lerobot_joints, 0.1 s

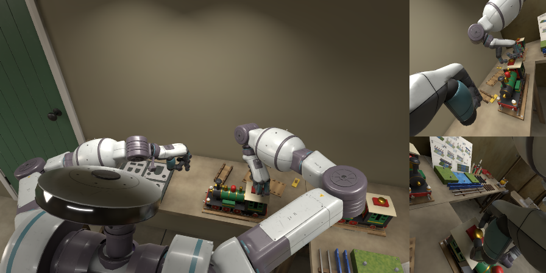R joints 135 52 -115 103 111 -113 -160, 603 -350 164, -1 0 -100, -88 -48 1, 18, tips 24 32 133, 26 85 135, 9 55 93. L joints 92 46 -62 132 53 -59 41, 605 -33 223, 16 -30 -94, -68 66 -33, 0, tips 30 -55 100, 26 -59 153, 8 -54 93. Torso joints 443. Base. Camera -211 -284 1115, 75 15 -64, 21 -98 1
{"right_j1.pos": 134.8, "right_j2.pos": 52.1, "right_j3.pos": -115.2, "right_j4.pos": 103.1, "right_j5.pos": 110.9, "right_j6.pos": -112.6, "right_j7.pos": -160.0, "right_grip.pos": 15, "right_thumb_x.pos": 23.9, "right_thumb_y.pos": 31.5, "right_thumb_z.pos": 133.0, "right_index_x.pos": 25.5, "right_index_y.pos": 84.5, "right_index_z.pos": 135.0, "right_middle_x.pos": 8.8, "right_middle_y.pos": 54.6, "right_middle_z.pos": 92.8, "left_j1.pos": 91.9, "left_j2.pos": 46.1, "left_j3.pos": -62.4, "left_j4.pos": 131.5, "left_j5.pos": 53.5, "left_j6.pos": -58.9, "left_j7.pos": 40.9, "left_grip.pos": 0, "left_thumb_x.pos": 29.5, "left_thumb_y.pos": -54.8, "left_thumb_z.pos": 99.8, "left_index_x.pos": 25.9, "left_index_y.pos": -59.3, "left_index_z.pos": 153.5, "left_middle_x.pos": 8.3, "left_middle_y.pos": -54.2, "left_middle_z.pos": 92.9, "t1.pos": 442.6, "forward.pos": 0.0, "left.pos": 0.0, "turn_left.pos": 0.0}

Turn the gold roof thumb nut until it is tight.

{"right_j1.pos": 134.7, "right_j2.pos": 52.3, "right_j3.pos": -115.3, "right_j4.pos": 103.2, "right_j5.pos": 110.7, "right_j6.pos": -112.6, "right_j7.pos": -159.8, "right_grip.pos": 15, "right_thumb_x.pos": 23.7, "right_thumb_y.pos": 32.2, "right_thumb_z.pos": 133.0, "right_index_x.pos": 25.0, "right_index_y.pos": 84.0, "right_index_z.pos": 135.5, "right_middle_x.pos": 8.8, "right_middle_y.pos": 54.7, "right_middle_z.pos": 92.9, "left_j1.pos": 92.0, "left_j2.pos": 46.1, "left_j3.pos": -62.4, "left_j4.pos": 131.6, "left_j5.pos": 53.5, "left_j6.pos": -58.9, "left_j7.pos": 41.0, "left_grip.pos": 0, "left_thumb_x.pos": 29.7, "left_thumb_y.pos": -55.3, "left_thumb_z.pos": 99.3, "left_index_x.pos": 25.8, "left_index_y.pos": -58.9, "left_index_z.pos": 153.7, "left_middle_x.pos": 8.3, "left_middle_y.pos": -54.2, "left_middle_z.pos": 92.8, "t1.pos": 442.6, "forward.pos": 0.1, "left.pos": 0.0, "turn_left.pos": 0.0}
